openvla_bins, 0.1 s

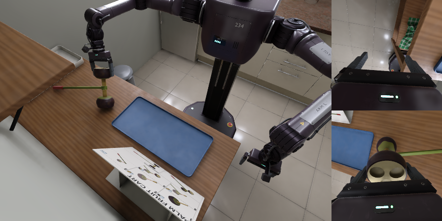R -350 -206 1025, 5 89 44, -95 -10 31, 104. L 395 257 809, 3 58 82, -86 -40 31, 110. Base. Camera 881, -3 -58 -82

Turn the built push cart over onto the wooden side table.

129 129 139 130 126 125 215 127 129 128 128 128 128 255 128 128 128
